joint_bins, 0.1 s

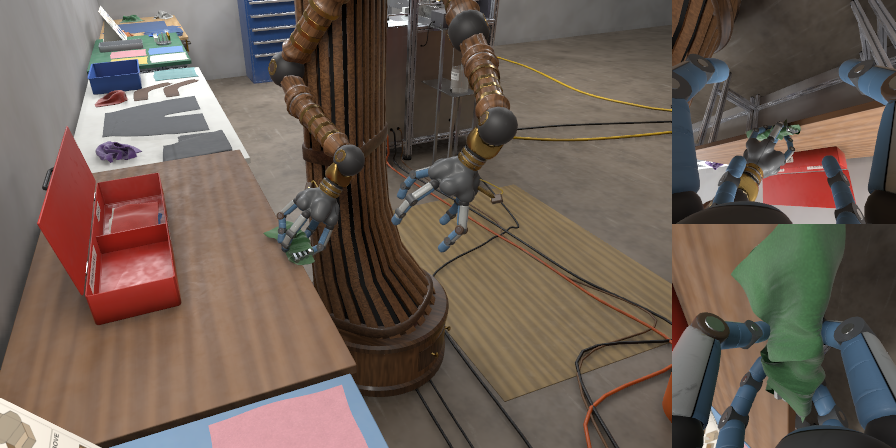R joints 10 -46 24 115 -20 -82 -26, -10 -556 856, -41 -45 -79, 90 -7 -43, 43, tips 0 -33 178, 29 1 177, 2 29 177, -32 -3 178. L joints -52 55 -37 26 61 -82 -147, 331 -480 983, -50 -14 -86, 78 -51 -37, 160, tips 0 89 179, 90 0 179, 0 -90 179, -90 0 179. Torso joints 601. Base. Camera 654 -1505 1599, -42 75 -51, 88 47 -3

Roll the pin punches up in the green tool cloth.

128 129 126 127 123 126 130 36 128 129 127 127 128 127 128 126 127 130 128 127 128 128 128 128 128 128 128 208 128 128 128 128 128 128 128 128 128 128 128 128 128 128 128 128
